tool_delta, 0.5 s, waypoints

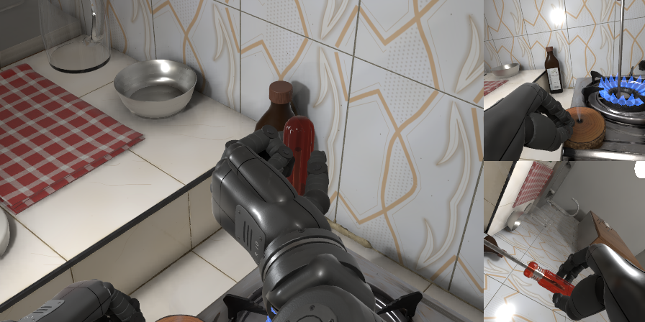R 46 353 464, 43 3 90, -90 -1 43, 17, tips 15 31 124, 24 63 125, 6 63 125, -10 43 56, -22 41 51. L -103 595 455, 63 76 14, -26 38 -89, 0, tips 14 -42 123, 22 -51 126, 4 -50 125, -13 -51 122, -28 -53 109. Base. Camera 626, 0 61 79, 100 0 0

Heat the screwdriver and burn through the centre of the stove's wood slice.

R500500500500500500485t502525491i497488495m499489496 L498502503499500500500t500498499i499502500
